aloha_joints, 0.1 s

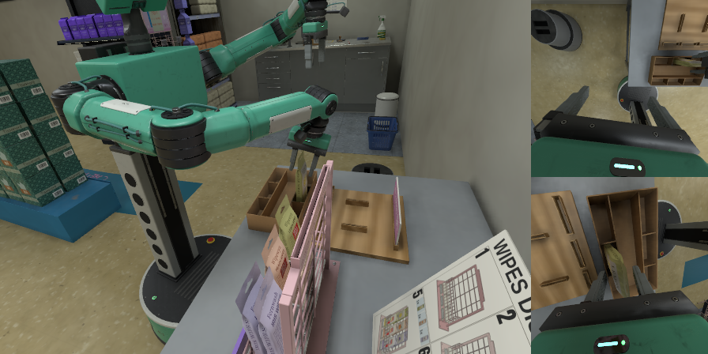R joints 88 9 -92 78 -80 95 -31, 572 40 144, -24 -5 -97, -95 -18 25, 48. L joints 121 63 -94 108 -69 108 -132, 496 350 393, 0 0 -100, 0 -100 0, 110. Torso joints 640. Base. Camera 875 -636 562, -46 72 -51, 87 49 -9
[2.110, 1.093, -1.635, 1.881, -1.199, 1.884, -2.302, 1.00, 1.538, 0.151, -1.607, 1.361, -1.388, 1.653, -0.542, 0.44, 0.640, 0.000, 0.000, 0.000]

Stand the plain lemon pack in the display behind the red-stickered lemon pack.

[2.110, 1.093, -1.636, 1.881, -1.199, 1.884, -2.302, 1.00, 1.534, 0.153, -1.609, 1.364, -1.391, 1.649, -0.540, 0.44, 0.640, 0.000, 0.000, 0.000]
